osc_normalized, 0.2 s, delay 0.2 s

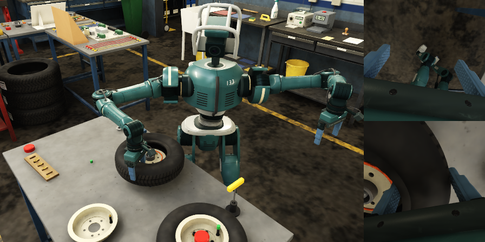R 416 -346 108, -1 1 -100, 93 -38 -1, 78. L 374 428 245, 0 0 -100, 52 -85 0, 110. Base. Camera 1339 -192 922, -85 2 -53, 2 100 1

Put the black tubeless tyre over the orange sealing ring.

[-0.001, -0.002, -0.004, 0.000, 0.000, 0.000, -0.23, 0.000, 0.000, 0.000, 0.000, 0.000, 0.000, -1.00, 0.000, 0.000, 0.000]
